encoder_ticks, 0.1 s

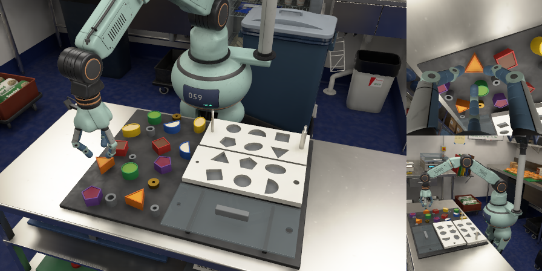R joints 11 47 68 1 61 -145, 612 -123 80, -1 0 -100, -68 73 1, 42, tips 0 -29 146, 25 14 147, -25 14 147. Torso joints 314. Base. Camera 1255 361 711, -76 -23 -61, -29 96 0
2177,2579,2820,2062,2746,401,42,0,-29,146,25,14,147,-25,14,147,314,0,0,2048

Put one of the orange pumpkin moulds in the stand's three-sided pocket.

2178,2587,2824,2062,2735,400,42,0,-29,147,25,15,147,-25,15,147,314,0,0,2048
